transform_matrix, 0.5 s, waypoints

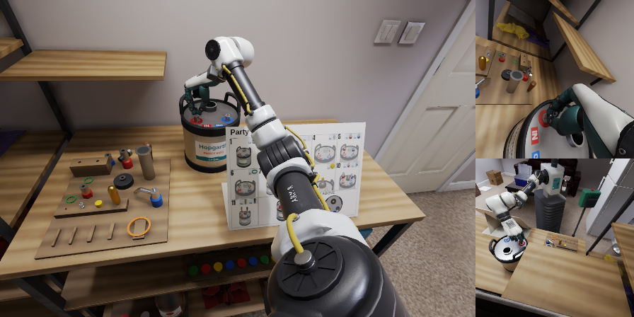R 537 -565 232, 6 4 -100, 98 21 6, 1, tips 15 38 124, 24 51 125, 6 55 125, -10 41 61, -21 40 55. Base. Head -56 38. Camera 82 -78 609, 38 -65 -65, -83 -56 7
matrix: -0.215 0.975 0.056 0.537 0.976 0.213 0.040 -0.565 0.027 0.063 -0.998 0.232; gripper: 0.001; thumb: 0.015 0.038 0.124; index: 0.024 0.051 0.125; middle: 0.006 0.055 0.125; ring: -0.010 0.041 0.061; little: -0.021 0.040 0.055
base: 0.000 0.000 0.000
head: -0.979 0.663

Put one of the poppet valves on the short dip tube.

matrix: -0.215 0.975 0.056 0.537 0.976 0.213 0.041 -0.564 0.028 0.063 -0.998 0.229; gripper: 0.000; thumb: 0.015 0.041 0.123; index: 0.023 0.049 0.125; middle: 0.006 0.052 0.124
